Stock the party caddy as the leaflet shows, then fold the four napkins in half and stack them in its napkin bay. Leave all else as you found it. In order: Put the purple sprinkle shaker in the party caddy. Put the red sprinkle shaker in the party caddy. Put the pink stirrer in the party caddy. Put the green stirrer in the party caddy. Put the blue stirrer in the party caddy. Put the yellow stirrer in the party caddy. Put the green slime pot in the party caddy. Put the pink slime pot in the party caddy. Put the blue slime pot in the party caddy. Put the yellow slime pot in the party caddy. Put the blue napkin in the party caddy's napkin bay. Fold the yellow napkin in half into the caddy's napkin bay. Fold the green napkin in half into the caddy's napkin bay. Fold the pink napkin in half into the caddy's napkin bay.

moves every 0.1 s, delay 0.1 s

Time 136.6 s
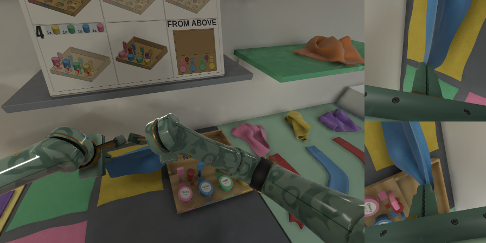C542 R486606331490587549483450585002e558593297 L437606321491587549517550415002e383569260 E488542

B502477476
hold
hold
hold
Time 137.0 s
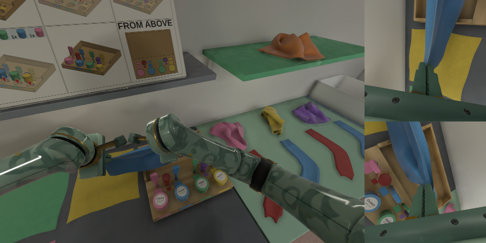C542 R486606330490587549483450585002e554594298 L437606321490587549517550415002e380569257 E488542

hold
hold
hold
hold
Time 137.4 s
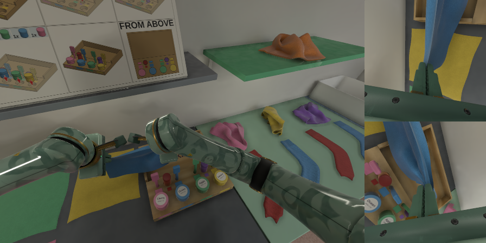C542 R486606330490587549483450585002e554593298 L437606321490587549517550415002e380569257 E488542

hold
hold
hold
hold
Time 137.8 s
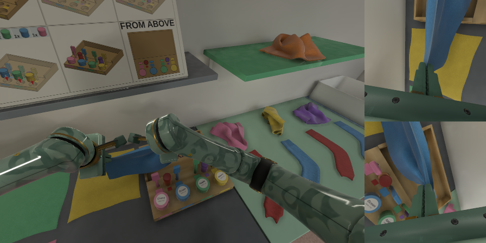C542 R486606331490587549483450585002e555593298 L437606321490587549517550415002e381569257 E488542

hold
hold
hold
hold
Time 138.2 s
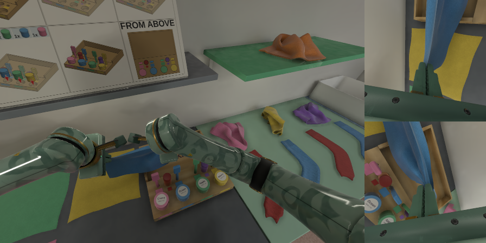C542 R486606331490587549483450585002e555593298 L437606321490587549517550415002e381569257 E488542

hold
hold
hold
hold
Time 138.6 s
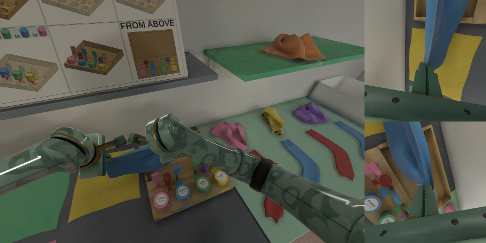C542 R486606331490587549483450585002e555593298 L437606321490587549517550415002e381569257 E488542

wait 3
R508500503500499500500 L509500502500499500500
R517500508500498500500 L517500504500498500500
R522500511500498500500 L522500506500497501500
R524501511500497500500 L525500507500497501500
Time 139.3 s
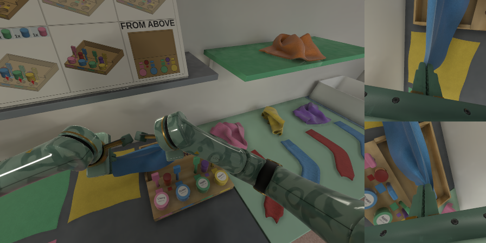C542 R492606333489587549481450585002e560595296 L443607322489587549519550415002e385570263 E488542

R525501511 L526500506500497500500
R524500511501498499500e521502496 L525500506500497500500
R524500512501497499500 L525500506500497500500
R525501512500497500500 L525500506500497500500
